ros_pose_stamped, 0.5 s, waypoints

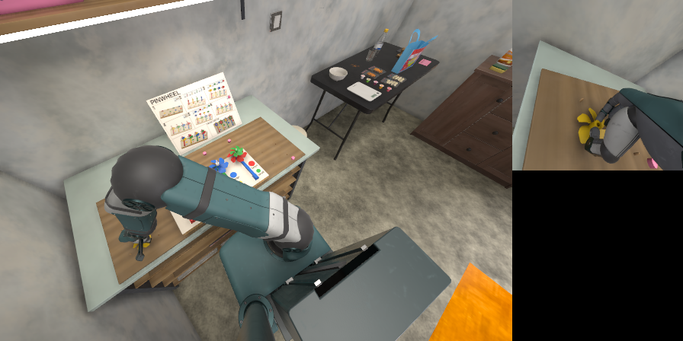R 352 471 14, 0 0 -100, 55 84 0, 5, tips 17 32 106, 18 60 108, 6 44 74. Base. Camera 1 138 752, 48 -27 -84, -49 -87 0
pose: {position: {x: 0.3522, y: 0.4709, z: 0.0140}, orientation: {x: 0.287, y: 0.958, z: 0.000, w: 0.000}}
gripper: {position: 0.0046}
thumb: {thumb_x: 0.0175, thumb_y: 0.0320, thumb_z: 0.1065}
index: {index_x: 0.0181, index_y: 0.0596, index_z: 0.1079}
middle: {middle_x: 0.0060, middle_y: 0.0436, middle_z: 0.0740}
base: {forward: 0.0000, left: 0.0000, turn_left: 0.000}

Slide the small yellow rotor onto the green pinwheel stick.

pose: {position: {x: 0.3516, y: 0.4704, z: 0.0337}, orientation: {x: 0.287, y: 0.958, z: 0.000, w: -0.001}}
gripper: {position: 0.0000}
thumb: {thumb_x: 0.0186, thumb_y: 0.0373, thumb_z: 0.1037}
index: {index_x: 0.0192, index_y: 0.0548, index_z: 0.1051}
middle: {middle_x: 0.0060, middle_y: 0.0436, middle_z: 0.0689}
